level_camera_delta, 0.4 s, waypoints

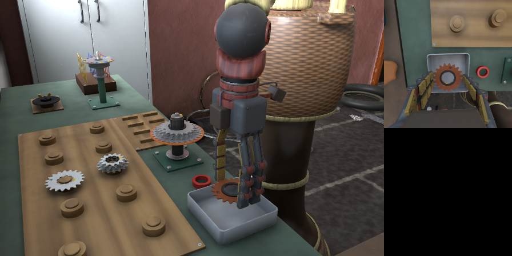R 78 352 525, 0 100 0, -49 0 87, 79. Camera 421, 0 41 91, 100 0 0

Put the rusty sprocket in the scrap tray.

R500518501500501501488
